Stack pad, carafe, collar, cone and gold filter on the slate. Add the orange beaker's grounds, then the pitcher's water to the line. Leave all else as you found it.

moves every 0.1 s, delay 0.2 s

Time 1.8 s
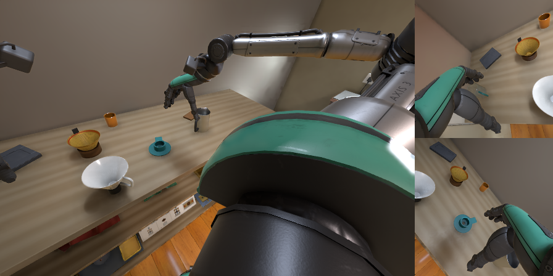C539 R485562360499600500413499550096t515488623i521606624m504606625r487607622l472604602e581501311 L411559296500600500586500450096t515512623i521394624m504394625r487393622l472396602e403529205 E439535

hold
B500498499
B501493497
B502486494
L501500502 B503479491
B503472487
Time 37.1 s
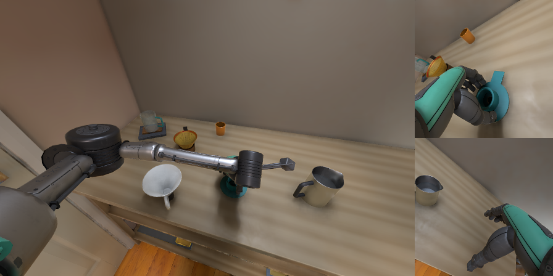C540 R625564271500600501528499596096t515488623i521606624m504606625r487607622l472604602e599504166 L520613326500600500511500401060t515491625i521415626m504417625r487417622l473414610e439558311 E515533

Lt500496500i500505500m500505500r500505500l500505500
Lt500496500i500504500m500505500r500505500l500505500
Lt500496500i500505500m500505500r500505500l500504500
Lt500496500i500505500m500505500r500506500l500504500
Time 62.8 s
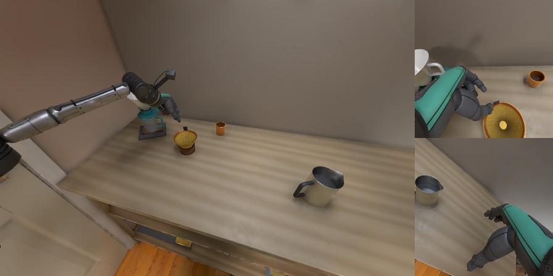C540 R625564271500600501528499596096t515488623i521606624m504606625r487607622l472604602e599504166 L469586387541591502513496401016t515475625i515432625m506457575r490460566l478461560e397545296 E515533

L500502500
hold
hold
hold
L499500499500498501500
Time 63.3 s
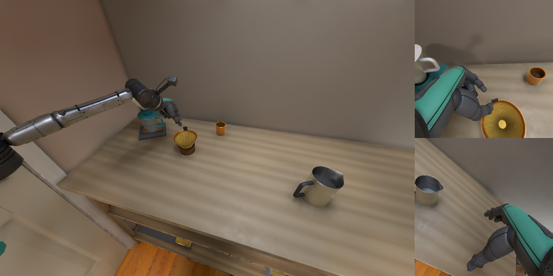C540 R625564271500600501528499596096t515488623i521606624m504606625r487607622l472604602e599504166 L469589387541591501512496401016t515475625i515432625m506457575r490460566l478461560e397547296 E515533

L498500498500496501500
L497499497500492500500
L496499496500489500500
L495500495500486500500
L494500495500484500500
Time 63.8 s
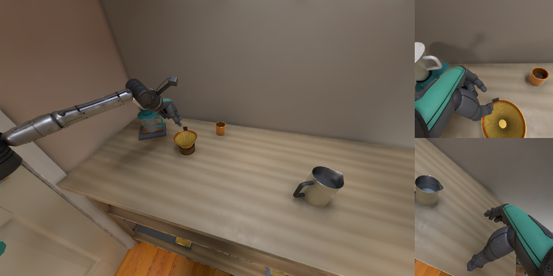C540 R625564271500600501528499596096t515488623i521606624m504606625r487607622l472604602e599504166 L468589386541591503517496402016t515475625i515432625m506457575r490460566l478461560e397547295 E515533

L494499495500485500500e499495500
L495499496500487500500e500495501
L497499497500490500500e501499501
L499500498500494501500
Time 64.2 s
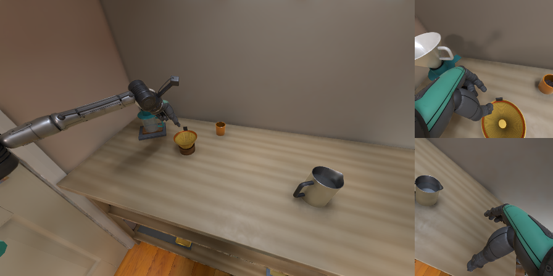C540 R625564271500600501528499596096t515488623i521606624m504606625r487607622l472604602e599504166 L466589384539591512537496407016t515475625i515432625m506457575r490460566l478461560e396546295 E515533

L499500499500497501500
hold
hold
hold
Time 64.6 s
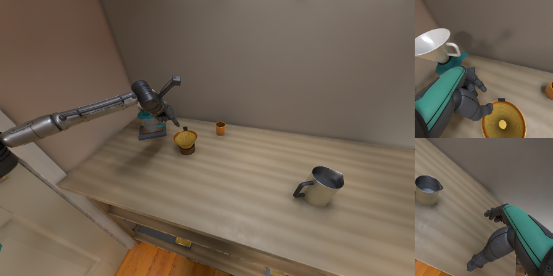C540 R625564271500600501528499596096t515488623i521606624m504606625r487607622l472604602e599504166 L465589384537591516546496412016t515475625i515432625m506457575r490460566l478461560e397546295 E515533

L501499500500502500500
L502499501500504500500
L503499503500508499500
L504500504500511499500
L504500504500514500500
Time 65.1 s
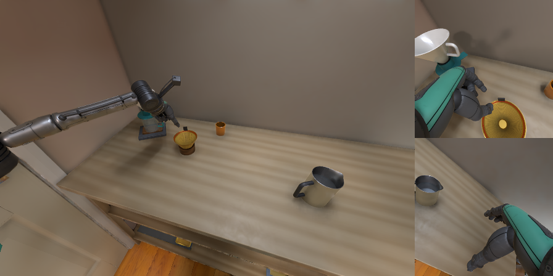C540 R625564271500600501528499596096t515488623i521606624m504606625r487607622l472604602e599504166 L465589384537592515545496411016t515475625i515432625m506457575r490460566l478461560e396546295 E515533

L505500505500516500500
L506499505500516499500
L505499504500514499500
L503499503500510500500
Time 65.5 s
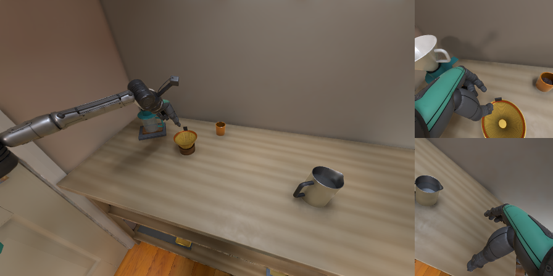C540 R625564271500600501528499596096t515488623i521606624m504606625r487607622l472604602e599504166 L467589385540591507527496404016t515475625i515432625m506457575r490460566l478461560e396546295 E515533

L502500502500506500500
L501500501500503500500
hold
hold
